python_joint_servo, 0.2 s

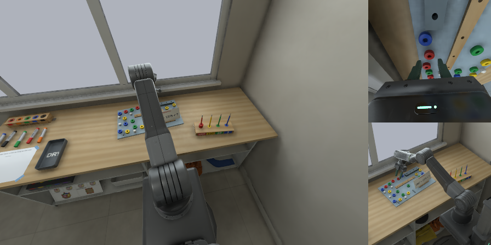R joints -8 77 32 26 74 78, 766 130 50, -9 41 -91, -98 -20 0, 42. Torso joints 485. Base. Head -11 49. Camera -90 -15 764, 64 -13 -76, -20 -98 0
arm.servo_j([-0.134, 1.349, 0.564, 0.452, 1.290, 1.362])
arm.gripper.move(0.042)
torso.move(0.485)
base.move(0.000, 0.000, 0.000)
head.move(-0.200, 0.854)

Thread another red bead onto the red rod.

arm.servo_j([-0.133, 1.349, 0.566, 0.452, 1.288, 1.360])
